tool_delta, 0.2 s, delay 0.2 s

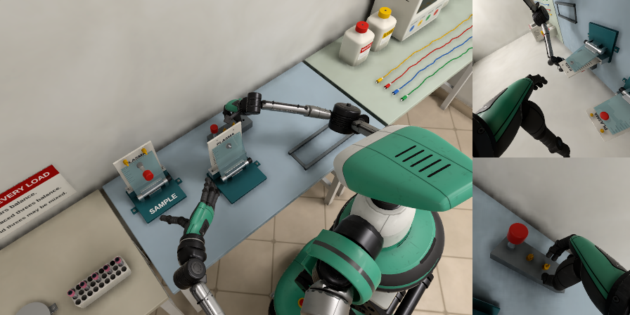R -44 1136 873, 0 100 -1, -62 0 79, 34, tips 15 23 124, 24 71 126, 7 71 125, -10 40 66, -21 39 60. L -161 874 409, -60 25 76, -78 -1 -62, 96, tips 15 27 114, 21 -121 115, 4 -122 115, -13 -122 112, -28 -117 92. Base. Camera 1201, -2 85 53, 100 3 0

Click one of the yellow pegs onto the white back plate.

R499500512500500500501t500500500m500500500r500500500l501500499 L500500500t500501499i500500500m500500500r500500500l500498499 B500500500
